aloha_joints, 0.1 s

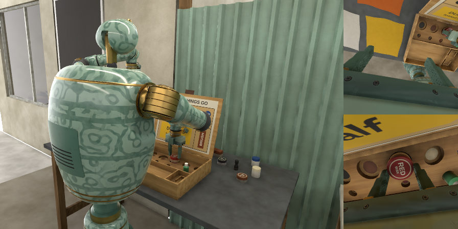R joints 73 4 -92 64 98 -93 90, 495 3 64, 0 0 -100, 1 -100 0, 53. L joints 120 56 -93 99 155 -132 93, 450 308 419, 0 0 -100, 0 -100 0, 110. Torso joints 383. Base. Camera -514 -686 599, 79 56 -23, 59 -81 4
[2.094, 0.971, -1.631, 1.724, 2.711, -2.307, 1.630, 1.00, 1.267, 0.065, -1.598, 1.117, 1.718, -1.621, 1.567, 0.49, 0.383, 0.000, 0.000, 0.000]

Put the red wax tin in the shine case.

[2.094, 0.971, -1.631, 1.724, 2.711, -2.307, 1.630, 1.00, 1.258, 0.062, -1.599, 1.109, 1.707, -1.612, 1.560, 0.43, 0.383, 0.000, 0.000, 0.000]
